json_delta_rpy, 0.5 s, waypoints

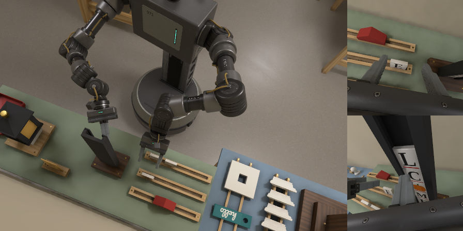R 679 100 236, 66 67 -35, 68 -73 -11, 0. L 651 286 166, 67 14 -73, 21 -98 1, 68. Base. Camera 857 448 1227, -38 -16 -91, -54 84 7

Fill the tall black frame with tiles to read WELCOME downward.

{"right": {"position": {"x": 0.4, "y": -0.1, "z": -0.1}, "rotation": {"roll": 0.6, "pitch": 0.0, "yaw": 0.1}}, "left": {"position": {"x": -0.2, "y": 6.3, "z": -83.1}, "rotation": {"roll": 0.2, "pitch": 0.1, "yaw": 0.1}}, "base": {"forward": 0.3, "left": 0.0, "turn_left": 0.0}}
